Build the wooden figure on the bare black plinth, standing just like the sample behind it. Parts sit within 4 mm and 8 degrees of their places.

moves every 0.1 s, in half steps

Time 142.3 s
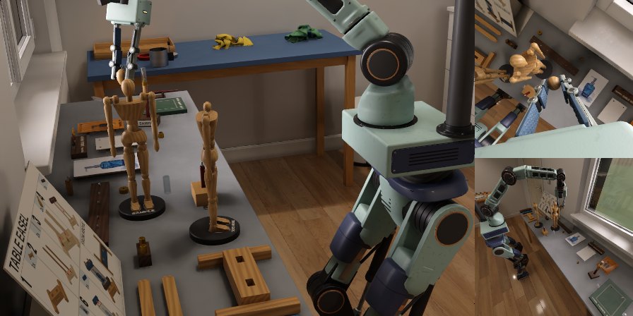C522 R426595639486596475409497542029e522527636

R583434452502448492500
R583442445500446493500
R582454439496444493500
R582466434494444494500
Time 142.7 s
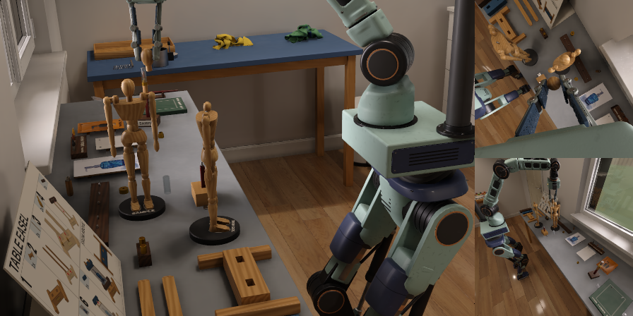C522 R444582628500596472400501503029e531518632

R580482428494444494500
R578496420491444494500
R574512413489446493500
R567524410488448496500
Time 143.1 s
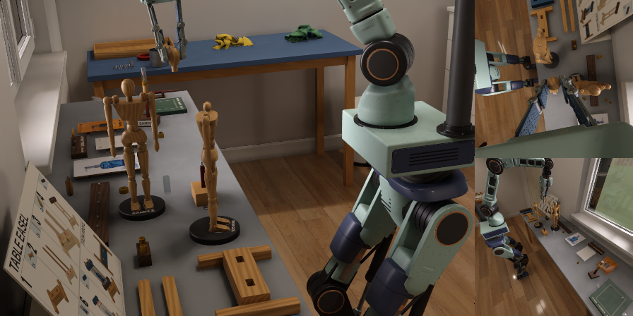C522 R461580611516594470407504463029e538513628

R563536408488454496500
R560544405488460496500
R550544413489470497500
R539538430493478500500
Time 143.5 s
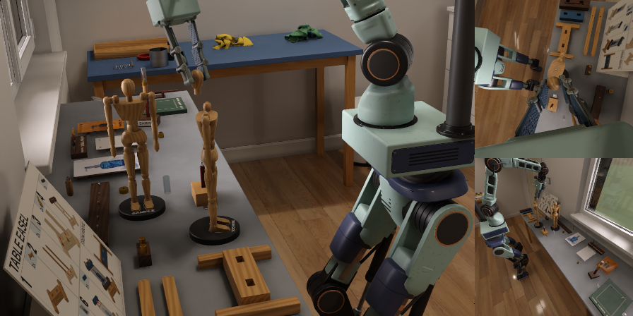C522 R473588593527591469422502438029e541510624

R527528451496488500500
R516518469
hold
R502500496500500500500
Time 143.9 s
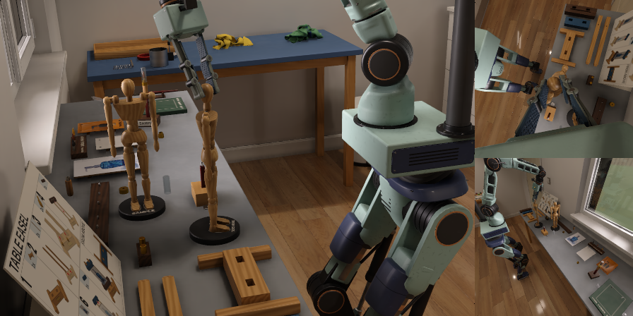C522 R478594583529590469427500432029e542509622

R500500500
hold
hold
R498502501
R497504499
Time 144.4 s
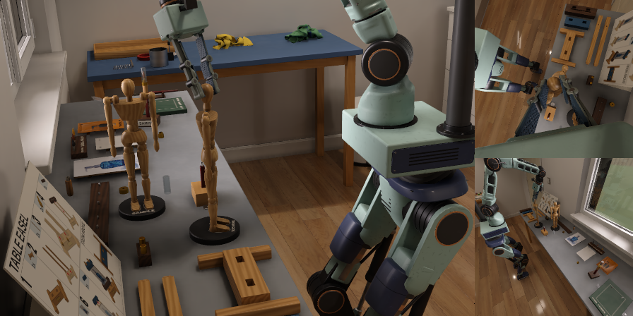C522 R478594583529590469427500432029e541510622

R497506499499500498500
R498506501
R498508501
R500510500
